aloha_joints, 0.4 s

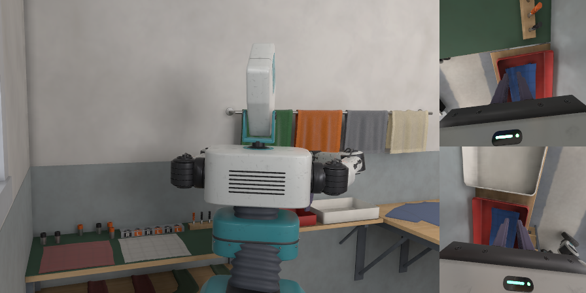R joints 93 27 -100 52 -82 70 -93, 671 -228 84, 21 11 -97, -86 -44 -24, 22. L joints 90 -5 -94 57 -102 87 -1, 572 -32 82, 21 11 -97, 87 44 24, 23. Torso joints 328. Base. Camera -1260 -12 609, 99 10 -13, 11 -99 2
[1.564, -0.088, -1.633, 0.989, -1.786, 1.513, -0.012, 0.18, 1.616, 0.465, -1.747, 0.904, -1.430, 1.230, -1.617, 0.17, 0.328, 0.000, 0.000, 0.000]

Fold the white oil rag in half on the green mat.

[1.599, -0.054, -1.607, 1.072, -1.757, 1.557, 0.026, 0.18, 1.661, 0.506, -1.748, 0.995, -1.433, 1.272, -1.565, 0.17, 0.328, 0.000, 0.000, 0.000]
